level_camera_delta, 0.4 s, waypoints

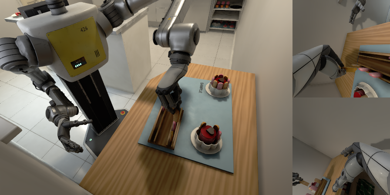R -310 514 311, 99 -4 -12, -11 6 -99, 104, tips 9 -10 133, 25 112 135, 7 113 135, -11 113 131. L 63 392 315, 28 88 -39, 82 0 58, 0, tips 17 -39 134, 18 -62 135, 7 -47 75, -11 -45 66. Base. Camera 1420, -7 72 69, 100 9 0

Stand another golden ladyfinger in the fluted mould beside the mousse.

R500500500 L555500468499447499500t500496499i500503499m500500500r500500500 B500500500
